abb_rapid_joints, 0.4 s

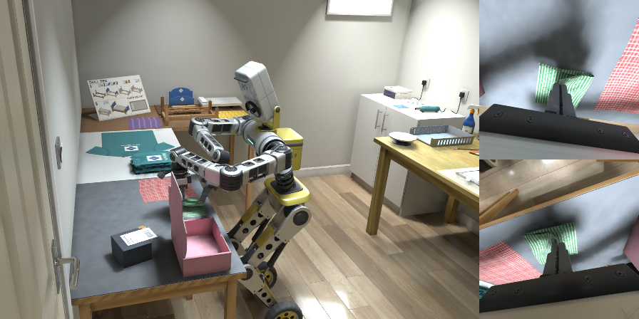R joints 97 -12 -98 91 -103 88 -71, 370 136 67, 37 -3 -93, 8 100 0, 2. L joints 87 31 -85 92 -89 96 56, 458 119 66, -8 1 -100, -8 -100 0, 2. Torso joints 296. Base. Camera 765 1812 955, -29 -88 -38, -95 30 4
T_ROB_R: MoveAbsJ [97.5,-12.2,-97.5,91.0,-103.4,87.7,-71.1], vmax, fine, tool0;
T_ROB_R: g_MoveTo 2.1;
T_ROB_L: MoveAbsJ [87.3,30.9,-85.3,91.6,-88.7,95.8,56.5], vmax, fine, tool0;
T_ROB_L: g_MoveTo 2.3;
Set_torso [296.1];
Set_base [0.0,0.0,0.0];

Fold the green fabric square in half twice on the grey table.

T_ROB_R: MoveAbsJ [93.2,-18.0,-101.6,83.5,-106.5,84.1,-71.5], vmax, fine, tool0;
T_ROB_R: g_MoveTo 2.8;
T_ROB_L: MoveAbsJ [83.4,34.8,-87.2,92.3,-92.2,91.9,53.1], vmax, fine, tool0;
T_ROB_L: g_MoveTo 2.7;
